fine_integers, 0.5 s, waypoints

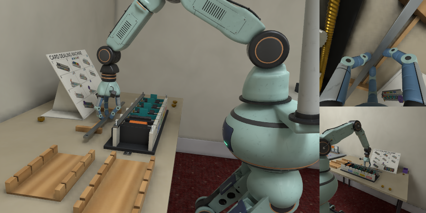R 534 -90 31, 0 0 -100, 100 -1 0, 35, tips 0 -12 148, 28 16 147, -28 16 146. Base. Camera 222 853 368, 10 -96 -28, -99 -12 7
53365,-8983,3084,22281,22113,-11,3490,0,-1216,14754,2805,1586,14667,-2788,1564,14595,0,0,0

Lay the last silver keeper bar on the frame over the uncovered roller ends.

52867,-8960,5765,22279,22110,-12,2025,0,-707,14472,2873,1173,14615,-2786,1074,14491,3,-20,0
